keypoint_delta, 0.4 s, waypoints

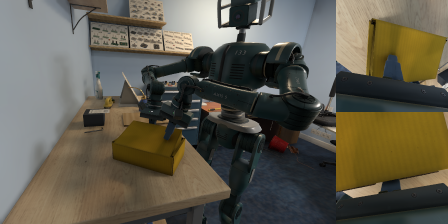R -59 318 681, -7 98 -17, -93 -1 36, 0. L 12 268 566, -29 95 12, -89 -31 33, 0. Base. Camera 1267, 2 29 96, 100 -5 0

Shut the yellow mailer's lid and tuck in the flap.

R500499500500500500500500500 L500509501496499502504501499 B500500500
